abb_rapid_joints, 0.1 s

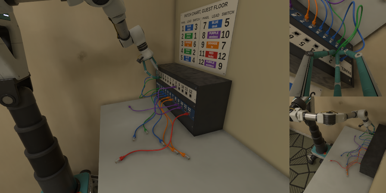R joints 100 -4 -124 78 81 -52 -9, 699 153 1012, 41 6 -91, -15 99 0, 0, tips 0 -14 198, 4 0 199, -2 0 199. Torso joints 481. Base. Camera 395 -685 1262, 22 89 -40, 96 -27 -6
MoveAbsJ [100.2,-3.5,-123.5,78.1,81.0,-52.3,-9.4], vmax, fine, tool0;
g_MoveTo 0.3;
Set_thumb [0.0,-13.6,198.0];
Set_index [3.9,-0.3,199.3];
Set_middle [-2.1,0.4,199.5];
Set_torso [481.0];
Set_base [0.0,0.0,0.0];

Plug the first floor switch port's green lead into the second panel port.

MoveAbsJ [99.4,-4.2,-123.2,75.0,81.7,-52.2,-11.9], vmax, fine, tool0;
g_MoveTo 74.2;
Set_thumb [0.0,23.9,180.3];
Set_index [-46.1,-26.3,164.4];
Set_middle [46.5,-26.9,164.6];
Set_base [0.2,0.2,0.0];
